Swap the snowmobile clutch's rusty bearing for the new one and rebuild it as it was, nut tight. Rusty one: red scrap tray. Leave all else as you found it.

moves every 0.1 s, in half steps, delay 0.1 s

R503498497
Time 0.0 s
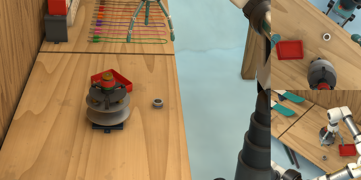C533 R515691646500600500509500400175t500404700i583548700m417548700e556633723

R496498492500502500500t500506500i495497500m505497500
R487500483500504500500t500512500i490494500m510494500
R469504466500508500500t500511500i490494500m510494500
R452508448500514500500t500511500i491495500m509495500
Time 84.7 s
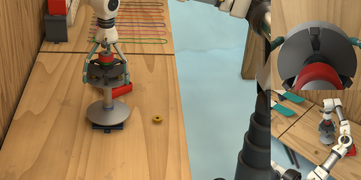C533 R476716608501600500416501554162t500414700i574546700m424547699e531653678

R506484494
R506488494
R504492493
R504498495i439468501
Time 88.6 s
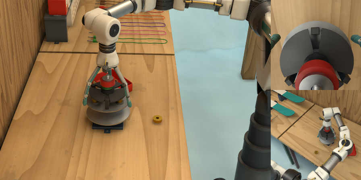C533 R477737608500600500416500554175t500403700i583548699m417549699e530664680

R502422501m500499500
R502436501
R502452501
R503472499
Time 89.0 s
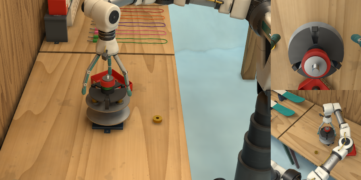C533 R476726608500600500416500554175t500403700i583548700m417548699e530659679

R503484499
hold
hold
hold
R503484497t500503500i498499500m503498500
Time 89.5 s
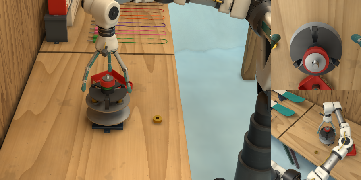C533 R476724608500600500416500554175t500403700i583548700m417548699e531658679

R503468497500498500500t500509500i493496500m508495500
R511448497500492500500t500511500i491494500m511494500
R524438497502486501500t500511500i491494500m510494500
R553442499502478501500t500511500i491495500m510494500
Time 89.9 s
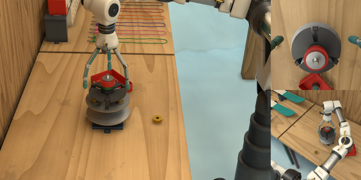C533 R477719608500600500414501551157t500415700i574543700m428542700e531655679

R585456499500474500500t500511500i491495500m510494500e513472544
R612476499500470500500t500511500i491495500m510494500e513480555
R629494499500470500500t500511500i491495500m510494500e513492557
R632518498500470500500t500511500i491495500m510494500
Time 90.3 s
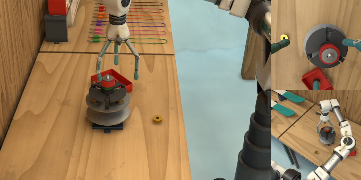C533 R491712608499600500407500538127t500430700i562536700m441534699e533650687

R625536498501470498500t500511500i491495500m510494500
R614560498501470498500t500511500i491495500m511494500
R602582498501468498500t500511500i491494500m511494500
R585602497501468498500t500511500i490494500m510494500
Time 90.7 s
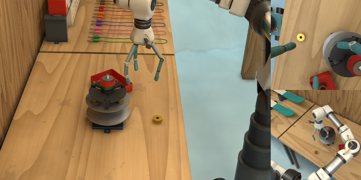C533 R512719608499600500402499521097t500445700i550529700m455526699e534655694

R568614498501470498500t500512500i490494500m510494500
R549622498501474498500t500512500i490494500m510494500
R537626498501478498500t500510500i489494500m504498500e497562509
R524620497501484498500i495498500m504498500
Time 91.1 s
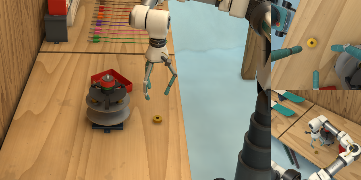C533 R523739608500600501400500503066t500461700i537521700m468519700e533665696

R516606497i495497500
R509580497t500505499i495497499m505497499
R504556499t500501500i497498500m501500500
R503530499497500501500t500499500
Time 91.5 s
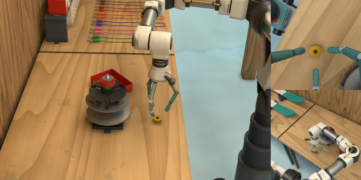C533 R525756608501600501400501498053t500468699i529517699m472516699e533673695

hold
Rm499500500
hold
hold
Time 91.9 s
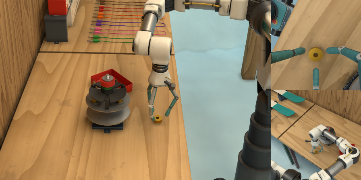C533 R525759608500600500400500498056t500465700i530517700m470517699e533674695

R503508499
R503520499
R503528499
R503528499
R503518497
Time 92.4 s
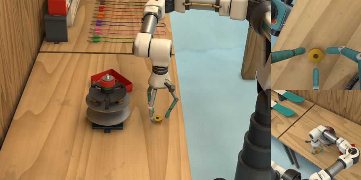C533 R525763608500600500400500498056t500465700i530517700m470517699e533676695

hold
hold
hold
Rt500503500i497498500m502499500
Rt500505500i495497500m504498500
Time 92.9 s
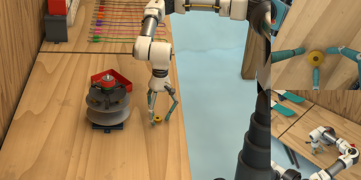C533 R525765608500600500400500498056t500466700i530517700m470517699e533677695

R503498499t500505500i495497500m504498500
Rt500505500i495497500m504498500
Rt500505500i495497500m504497500
Rt500505500i495497500m504497500
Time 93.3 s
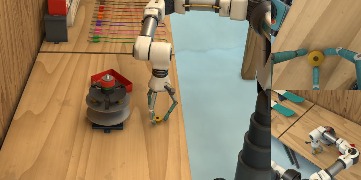C533 R525765608500600500400500498042t500473700i523513700m475515699e533677695

Rt500505500i495497500m504498500
Rt500505500i499499500m504498500
Rt500501500m505498500
Rt500505498i492495497m506496498
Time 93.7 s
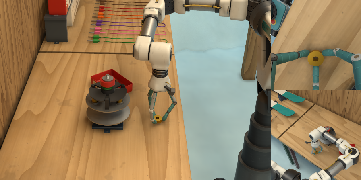C533 R525765608500600500400500498034t500478700i520512700m479512700e533677695

Rt500509497i485492495m511493496
Rt500510497i485492495m511493496
R503496499
R503484499502498501500
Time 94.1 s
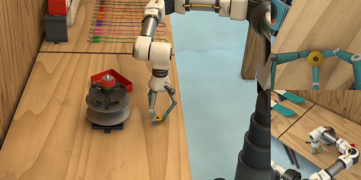C533 R525765608500600500400500498031t500478699i518511699m480512699e533677695

R501466498502494501500
R501436498500488500500i488491496
R501412498500484500500
R496388499500480500500t500511497i486490495m513492496
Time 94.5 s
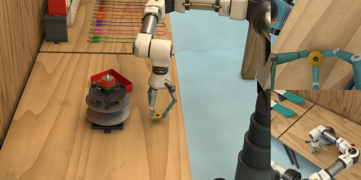C533 R525758608500600500400500494031t500478699i518511699m480512699e533673696

R490372499500478500500t500513496i484490494m515491495
R480364497500476500500t500514496i482488494m517490494e505432504
R471362499500474500500e506430500
R458366499502474501500
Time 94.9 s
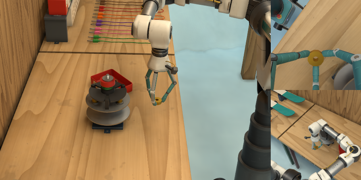C533 R522737608500600500402500481031t500478699i518511700m480512699e534661696

R446372497502474501500i483488493
R429386497500476500500
R412400498500476500500
R397416499500476500500
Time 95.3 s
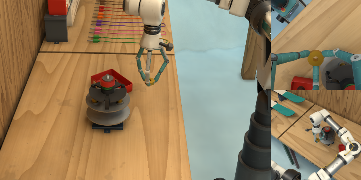C533 R512717608500600500406500466031t500478699i518511700m480511699e534653693

R387434498502474501500
R378454499502476501500
R376472499501478503500
R387492498499484502500
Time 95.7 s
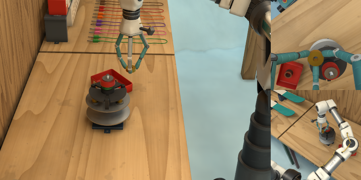C533 R492706608501600500412501453031t500478699i518511700m480511699e533650684

R408508499499488502500
R441522499
R468526500
R490520499i484487493
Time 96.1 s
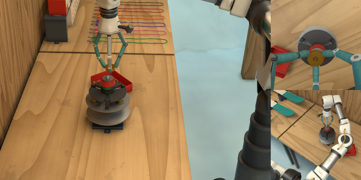C533 R477708608501600500415501447031t500478699i518511700m480511699e531651677

hold
hold
R503498499501500503500
hold
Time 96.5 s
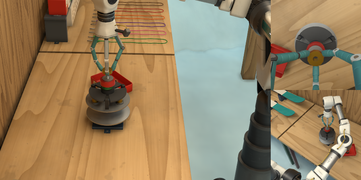C533 R476710608500600500415500447031t500478699i518510700m480512699e531652677

hold
R505498497
R506502496
R506506496
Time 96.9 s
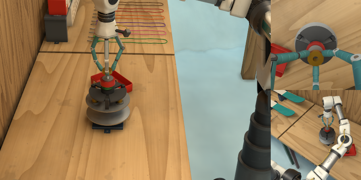C533 R476710608500600500415500447031t500478699i518510700m480512699e531652677

R503510497
R503510497
R503510499
R503510497
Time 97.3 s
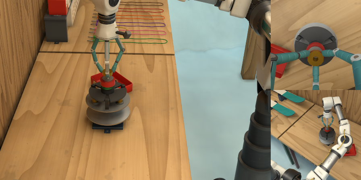C533 R477712608500600500415500447031t500478699i518510700m480512699e531653677

R503510499
R503508497
R503504499
hold
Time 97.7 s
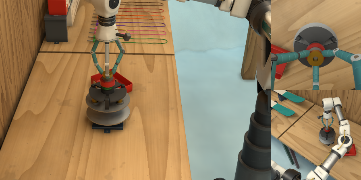C533 R477714608500600500415500447031t500478699i518510699m480511699e531654677

R503498499
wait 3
R503498497i484487494m516489494
hold
Rt500514496i483486494m517488494
R503498497500512500500t500524492i471480487m529482487
R503498497500526500500t500531488i463475481m537477481
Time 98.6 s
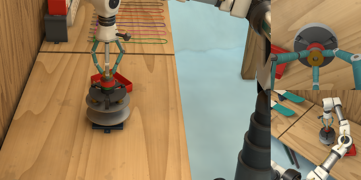C533 R477714608500600500414500448030t500478699i518510699m481511699e531654677

R503498497500550500500
R503498497500572500500
R503498497500596500500t500532488i462475480m537475481
R503498497500614500500
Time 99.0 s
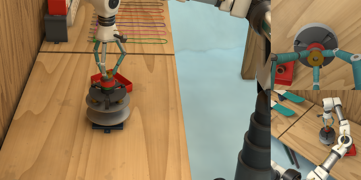C533 R477714608500600500401500483029t500479699i518510699m481512699e531654677

R503498497500626500500
R503498497500634500500
R503498497500636500500
R503498497500636500500
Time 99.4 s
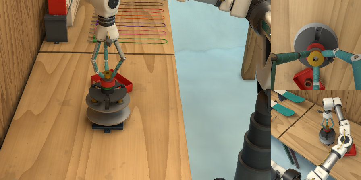C533 R476714608500600500417500556029t500479699i517510699m481512699e531653677

R503498497500636500500
R503498497500636500500t500530488i463474480m536475481
R503498497500636500500
R503498497500634500500t500531488i462474480m536474481
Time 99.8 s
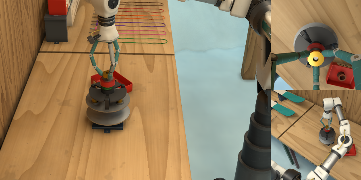C533 R476714608500600500481500598029t500479698i518510699m481512698e531653677

R503498497500634500500t500533487i460472478m538472479
R503498497500636500500i459472478e502492501
R503498497500636500500
R503498497500636500500i460472478
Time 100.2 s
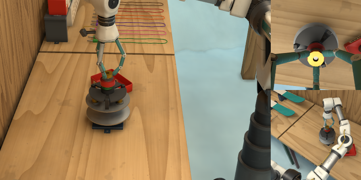C533 R476714608500600500557500582029t500479698i518510699m481512698e532652677

R503498497500636500500
R503498497500636500500
R503498497500636500500
R503498497500636500500
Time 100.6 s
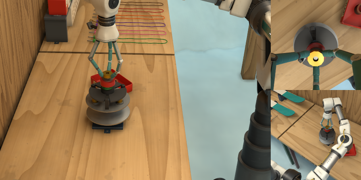C533 R477714608500600500599500517029t500479698i518510699m482512698e532651677

R503498497500636500500
R501498496500636500500
R501498498500634500500
R501498498500634500500i458473477m538472479
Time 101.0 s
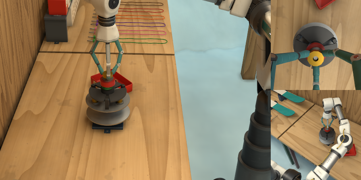C533 R477714608500600500581500442029t500479698i518510699m482511698e532650677

R501498498500636500500
R501498498500636500500e504488501
R503498499500636500500
R503498499500636500500
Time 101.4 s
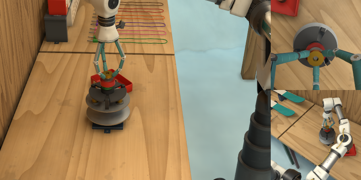C533 R477714608500600500516500401029t500479698i518510699m482511698e532648677

R503498499500622500500
R503498499500600500500
R503498499502566501500m538471479
hold
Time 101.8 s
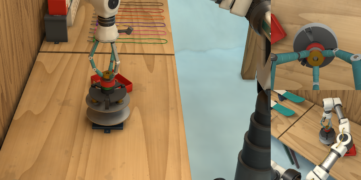C533 R477714608500600500456500410029t500479698i518510699m481511698e533647677

R503496499500514500500
hold
hold
hold
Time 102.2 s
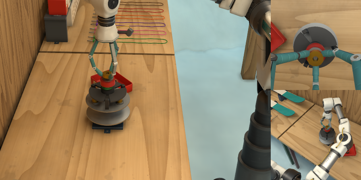C533 R477714608501600500450500413029t500479698i517510699m481511698e533647677

R503498499502496501500t500523492i472481487m526481488
R503498499502488501500t500505499i493495498m506495498
R503498499502474501500t500499500i501500500m499500500
R502498501499454502500t500499500i501500500m499501500
R502498501500420500500t500499500i501500500m499501500
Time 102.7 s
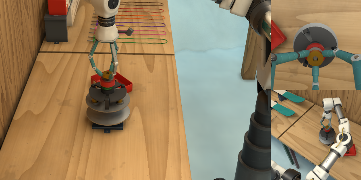C533 R477714608500600500458500409033t500477699i519512700m479511699e533647677

R503498499500390500500t500498500i502500500m499501500
R503498499500370500500t500495500i506501500m497502500
R503498497500362500500t500495500i506502499m497503500
R503498499500360500500i504502500
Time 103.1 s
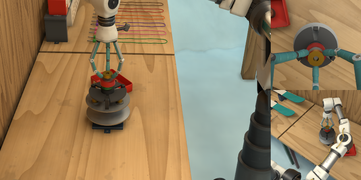C533 R476714608500600500520500402041t500472699i523514700m477513699e532648678

R503498497500360500500m498501501
R503498497499360502500
R503498499499360502500i499500500
R503496499499358502500
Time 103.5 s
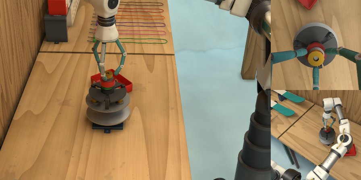C533 R476714608500600500585500448047t500470699i526515700m474515700e532650678

R503496499500358500500t500500501
R503498497502358501500
R503498497502360501500
R503498497500360500500
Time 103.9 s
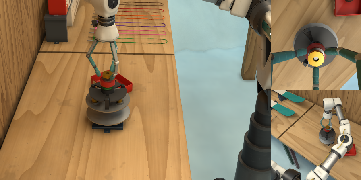C533 R476714608500600500596500528046t500470700i525515700m474515700e532651677

R503498499500360500500
R503498499500360500500
R503496499499360502500
R505496497500360500500
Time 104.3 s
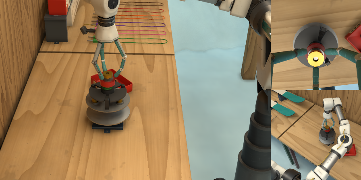C533 R476714608500600500546500589046t500470700i525515700m474515700e531652677

R503498499500358500500
R503498499500358500500
R503498499500360500500
R503498499500360500500
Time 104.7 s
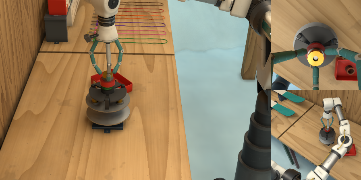C533 R476714608500600500465500594046t500470700i525515700m474515700e531653678

R503498497500360500500e501498498
R503498497500360500500
R503496497500360500500
R503498499500358500500
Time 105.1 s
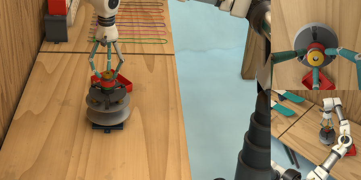C533 R477714608500600500408500539046t500470700i525515700m474515700e531653677

R503498499500362500500
R503498499500378500500
R503498497500400500500
R503498497500436500500
